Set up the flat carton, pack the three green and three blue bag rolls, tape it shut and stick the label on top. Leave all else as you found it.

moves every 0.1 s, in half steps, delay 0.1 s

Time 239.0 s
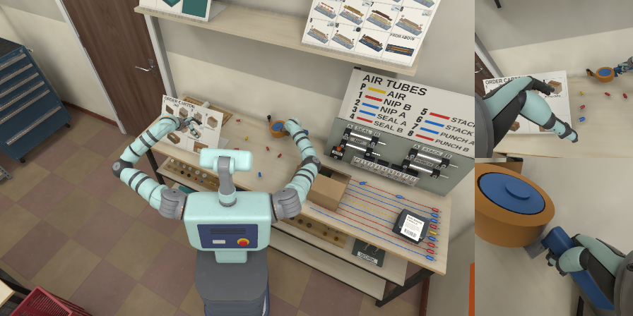C550 R576813550513599496535500594000t530556586i517537591m504524569e579771456 L442754505556583498495501400081t513510604i518413605m504410605e361748441

R502384478502438490500i499489489 L582508509504504501500
R509392477507432485500 L583508511504502501500
R515396475514432480500 L583508511504502501500
R522398472519434475500 L581510513504504501500
R524400470523438470500 L582510511504504503500e570516547
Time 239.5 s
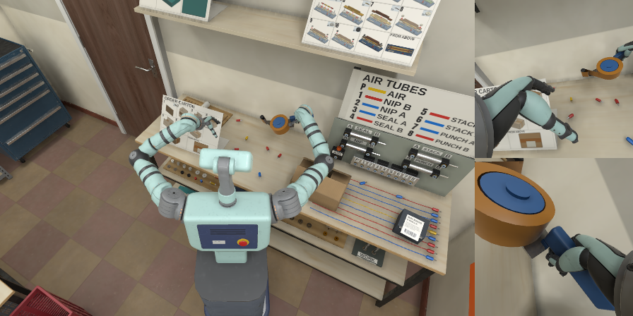C550 R577786546524597508484496599000t530556586i517536589m504524569e591761449 L462757508555584499492503400081t513510603i518414605m504410605e376750456

R525402468527442467500 L580508510504504501500
R526406464530446463500 L579508512502504500500
R526410462531450457500 L579508512502502500500
R525414458532454454500 L580508510504502501500
R521416455532458452500 L580508510504504501500
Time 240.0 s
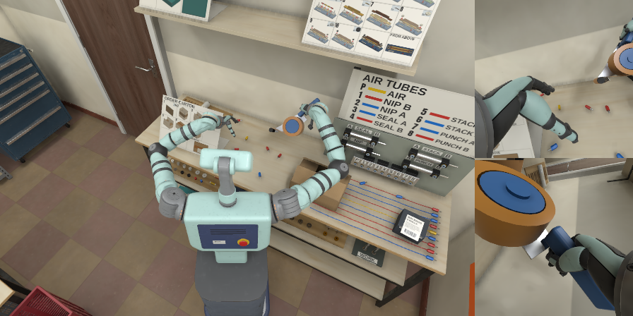C550 R586757538542574553428491569000t530556586i517536589m504524569e603755436 L488760513553585498488505401081t513510603i518414605m504410605e396752467

R516418452533462450500 L579510512504504501500
R513422448535466448500 L579510512504504501500
R509424445536470444500 L577508512
R506426442534472442500 L579508512504502499500
R500428439534474442500 L579508512504504499500
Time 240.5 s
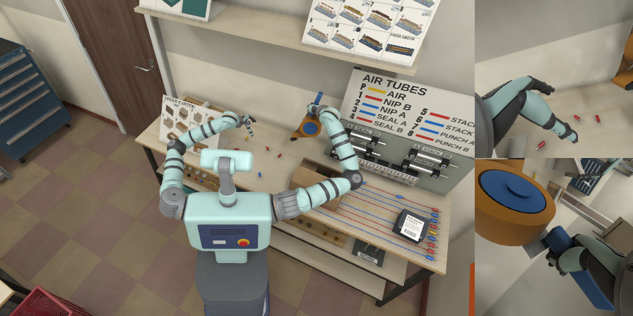C550 R591735526544527586410517540000t530556586i517535588m504524570e611751419 L511764517551586498484507402081t513510603i518414605m504410605e417752472

R496432440534478444500 L571508513504504501500
R496456462521488466500 L542504507
R497482487506496489500 L510500500
R495490497 L496498501
hold
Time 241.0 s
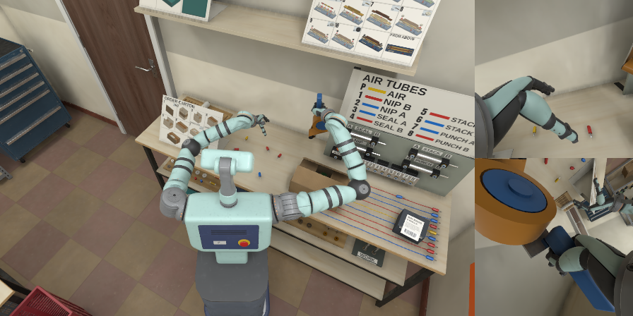C550 R591722515533491594416542533000t530556586i517535588m504524570e614751408 L527766519550587498481509402081t513510603i518414605m504410605e433751471

B500500499
B496496491
B488490476
B480485460
B474480447
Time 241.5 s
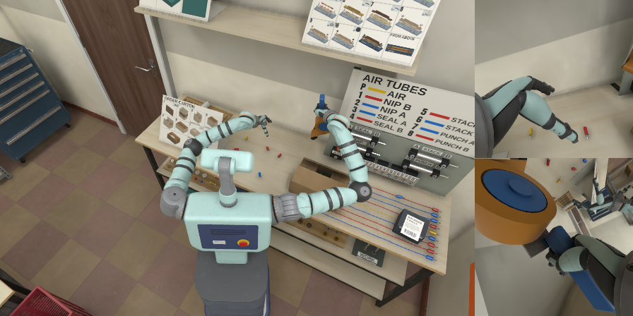C550 R596722511536492593417542536000t530556586i517535588m504524570e617751401 L533767517551586496478509403081t513510603i518414605m504410605e438751470

B470477439
R500496492498500498500 B468476436
B469476438
B474479446
B480484458
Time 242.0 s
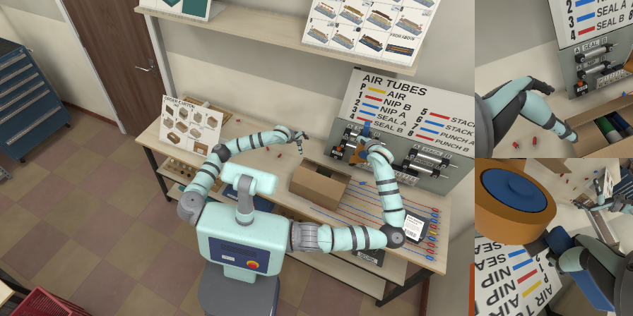C550 R637722461556491582427542554000t530556586i517535588m504524570e630750352 L576766482548587486456509410081t513510603i518414605m504410605e471751460

B487490473
R493496507
hold
hold
hold
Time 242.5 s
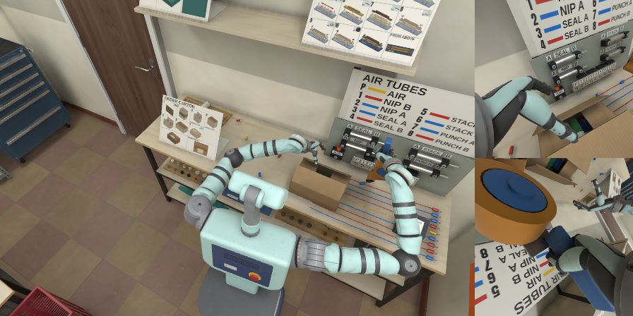C550 R647722442563491577432543560000t530556586i517535588m504524570e632750333 L589766468547586481449509415081t513510603i518414605m504410605e483752455

hold
hold
hold
hold
R493502503498500500500 L494506501
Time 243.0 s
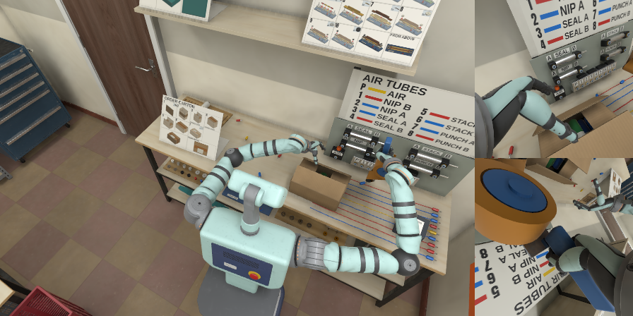C550 R648722442563491577432543560000t530556586i517535588m504524570e632750333 L589766468547586482449509415081t513510603i518414605m504410605e484751455

R494534507491500504500 L491550502
R496568511484500507500 L489596504
R497580514484502509500 L489604502
R498580512486502509500 L489594502500502498500
R494576509490500508500 L492574500
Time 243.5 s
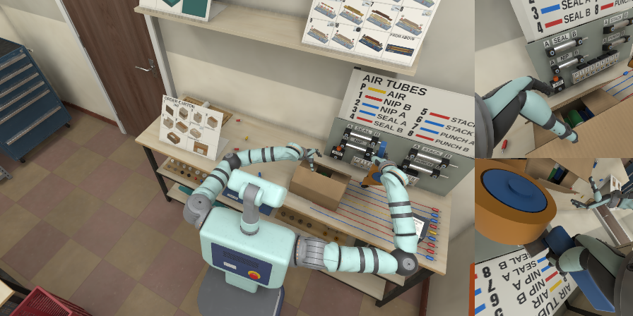C550 R647733445563499577431544557000t530556586i517535588m504524570e633753334 L587781469547586481449509414081t513510603i518414605m504410605e481763455

R493570505494500509500 L495560497
R494564501496500507500 L496550497
R494562501501500506500 L496546497t499500500m499501500
R494560501503500507500 L496540497t498500500
R491556502504500511500 L498536500t497500500m498503501
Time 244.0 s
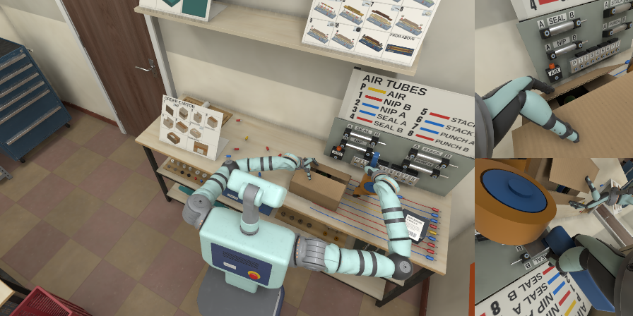C550 R647757447563509577427541555000t530556586i517535588m504524570e632763333 L586800469548586481448510415081t515510603i518414605m505408605e479773454

R484534509516502524500e487568503 L498524500t496500500m497504501
R477510514529504539500 Lt495500499m497504501
R472500517534506544500 Lt494501499m496504501
R471498514534506544500 Lt493500499
R478498510523504529500t505518481 Lt493500500m496505502
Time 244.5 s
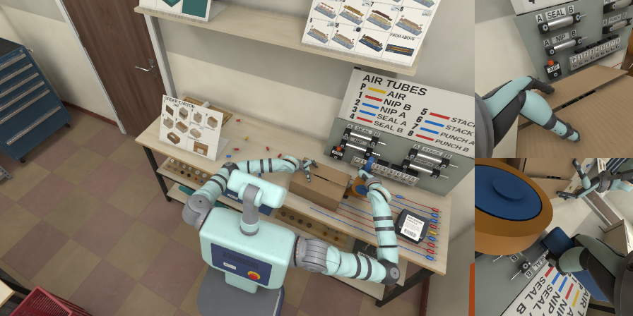C550 R643766450563510577423510562000t529554587i517534587m503526570e628782334 L586804469548586481448510415081t516511603i518414605m505409604e479775453

R489496504i499492491 L498512500t493500500
Ri499492490 Lt492500499
Ri499492490 Lt492499499m496505501
Ri499492490 Lt491499499
R494492501i499492490
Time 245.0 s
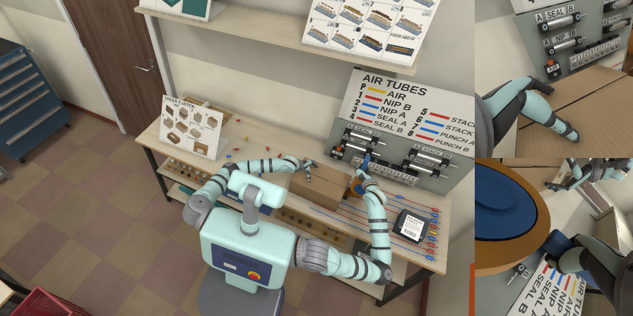C550 R641766451563509577423498564000t530552588i517531586m503527570e625788336 L587804469547586481448510415081t515511603i518413605m504410605e479775453

R491478502 Lt490499500
R491462502
R491454502 Lt490499500
R489452504e504494519 Lt489499499
R482460509501502504500
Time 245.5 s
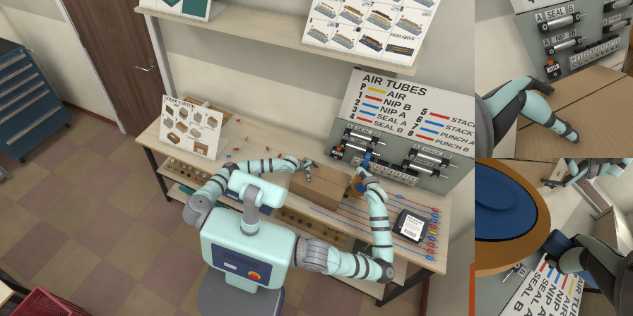C550 R640761451563509577423498564000t530552588i517531586m503527570e627785337 L587804469547586481448509415081t515511603i518413605m503410605e479775453

R472470515496502497500 Lm497505501
R465476519495502495500 Lt488498499
R461480521495502493500
R459482520493500493500
R461486521493500493500 Lt488498499
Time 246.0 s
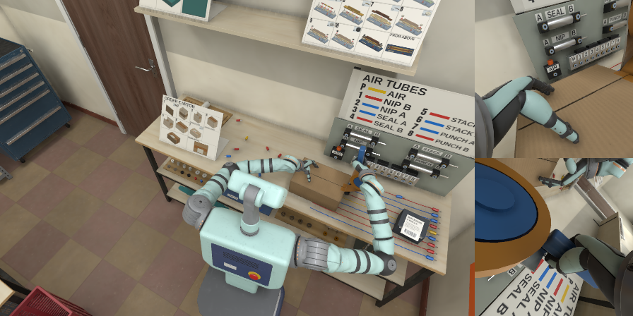C550 R634754454564507576423510564000t530552588i517531585m503527570e629780343 L587804469547586480448509415081t514511603i518413605m503410605e479775453

R463490523495502493500 Lt487498499
R461492523495502493500 Lm498506501
R459496522493500493500e494506538
R459498522493500494500e494506540 Lt487498499
R461500523493502493500e495504536 L496510499t486498499
